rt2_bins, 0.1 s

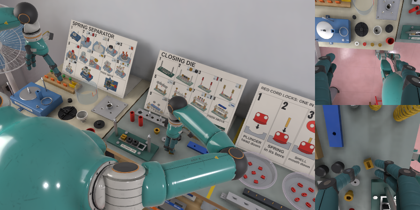R 439 -188 852, 0 0 -100, -100 -3 0, 29, tips 0 -24 146, 12 22 147, -12 22 147. L 309 320 1128, 0 0 -100, 0 -100 0, 126, tips 0 75 145, 12 -74 147, -12 -74 147. Base. Camera -233 -458 1794, 63 33 -70, 49 -87 3

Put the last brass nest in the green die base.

0 128 128 128 128 128 128 197 128 128 128 128 128 128 128 128 128 128 128 128 128 128 128 0 128 128 128 128 128 128 128 128 128 128 128 128
